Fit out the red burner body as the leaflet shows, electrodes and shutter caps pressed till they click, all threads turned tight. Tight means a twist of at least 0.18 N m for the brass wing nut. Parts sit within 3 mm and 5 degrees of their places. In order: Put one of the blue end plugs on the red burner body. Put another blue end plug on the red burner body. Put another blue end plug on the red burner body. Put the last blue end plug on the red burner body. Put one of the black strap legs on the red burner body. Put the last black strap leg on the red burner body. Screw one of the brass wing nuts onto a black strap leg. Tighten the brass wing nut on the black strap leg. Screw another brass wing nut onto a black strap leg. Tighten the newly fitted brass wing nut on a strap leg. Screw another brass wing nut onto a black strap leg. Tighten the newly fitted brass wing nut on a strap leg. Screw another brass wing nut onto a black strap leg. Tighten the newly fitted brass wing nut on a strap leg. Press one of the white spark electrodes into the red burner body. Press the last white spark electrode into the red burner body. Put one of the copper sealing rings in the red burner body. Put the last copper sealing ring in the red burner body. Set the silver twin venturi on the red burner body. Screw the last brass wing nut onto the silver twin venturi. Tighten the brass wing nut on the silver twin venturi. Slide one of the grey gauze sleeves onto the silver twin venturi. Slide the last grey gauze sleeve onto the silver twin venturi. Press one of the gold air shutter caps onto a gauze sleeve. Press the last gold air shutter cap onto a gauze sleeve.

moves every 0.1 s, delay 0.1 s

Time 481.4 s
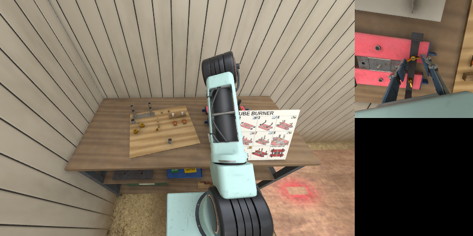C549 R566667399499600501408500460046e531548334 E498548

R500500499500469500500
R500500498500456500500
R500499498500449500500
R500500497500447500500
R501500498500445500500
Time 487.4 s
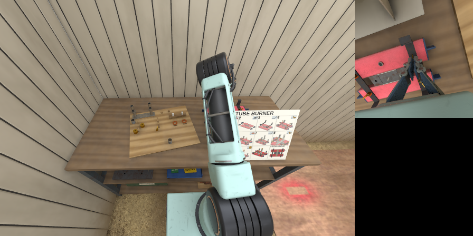C549 R567667398499600501401499511003e527549335 E498548

hold
R500500499500501500500
hold
hold
R500500500500500500540
hold
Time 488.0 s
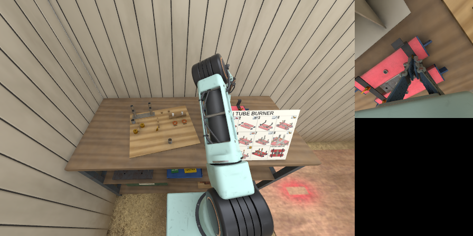C549 R567667398500600501405500531003e525550335 E498548

hold
R500500500
hold
hold
R500500500500497500500
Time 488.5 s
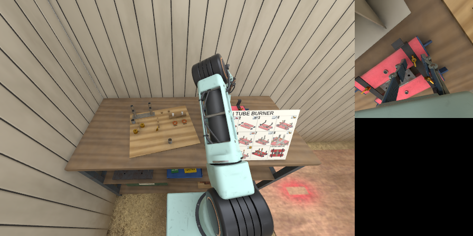C549 R567667398500600501405500532046e525550335 E498548

R500500500500484500500
R500500500500468500500
R500500500500456500500
R500499500500449500500
R500499500500447500500
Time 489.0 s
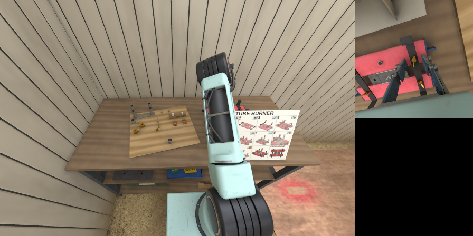C549 R567667397500600501402500478046e530548334 E498548

R500500500500447500500
R501500500500446500500
R500500500500446500500
R500500500500446500500
R500500500500446500500
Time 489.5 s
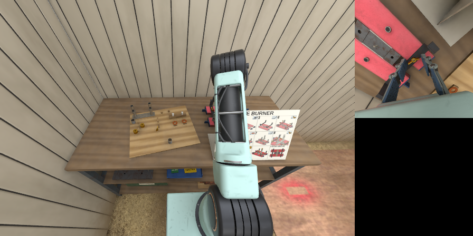C549 R567667398500600500467500406046e538545332 E498548

R500500500500445500500
R500500500499446501500
R500500500499446500500
R500500500500446500500
R500500500500447501500
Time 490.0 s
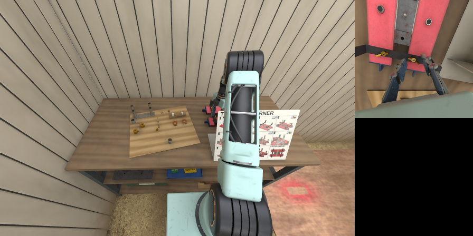C549 R567667397500600499557499418046e545544331 E498548

R500500500500446501500
R500500500500446500500
R500500500500446500500
R500500500500447500500
R500500500500446500500
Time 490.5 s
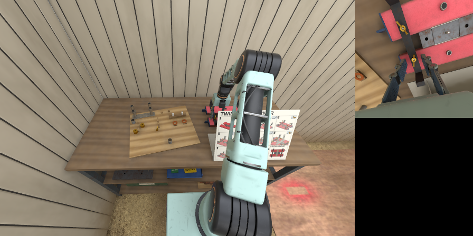C549 R567667398500600499599500517046e556544328 E498548

R500500500500446500500
R500500500500447500500
R500501500499453500500
R500501499499462500500
R500500500500478500500
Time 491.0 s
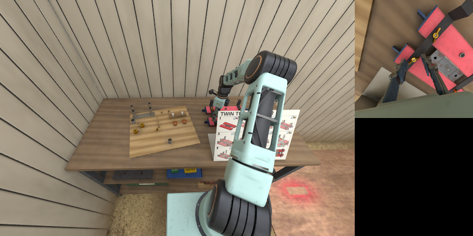C549 R566667398501600499543500590046e563545327 E498548

R500499500501494500460
R500500500500499500460
R500500500500500500460
R500500500500501501463
hold
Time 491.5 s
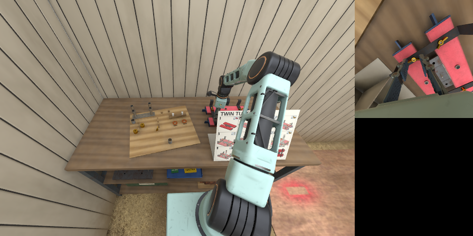C549 R567667398501600500531500595035e564545326 E498548

R499500500500500500500
R499500500500503500500
R499500500500516500500
R499500500500532500500
R499500500500544500500e490498503
